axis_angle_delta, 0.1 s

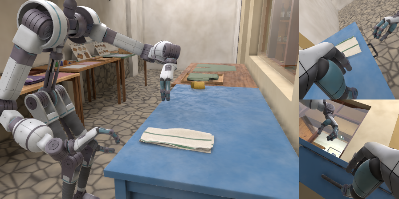R 476 -331 762, 84 30 -45, 43 16 89, 35, tips 22 30 153, 30 85 155, 6 86 154. L 659 -55 935, -1 0 -100, -15 99 0, 50, tips 22 -23 153, 30 -93 155, 6 -94 154. Base. Camera 929 -1255 1272, -27 92 -28, 96 28 -2

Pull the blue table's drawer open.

right position: 1.5 0.8 -2.3; rotation: -0.16 0.92 0.36 0.6; gripper: 3.6; thumb: 0.0 -0.1 0.0; index: 0.0 0.0 0.1; middle: 0.0 0.0 0.0
left position: 0.0 -0.1 0.0; rotation: 0.67 0.74 -0.04 0.1; thumb: 0.0 0.0 0.0; index: 0.0 0.0 0.0
base: 0.0 0.0 0.0
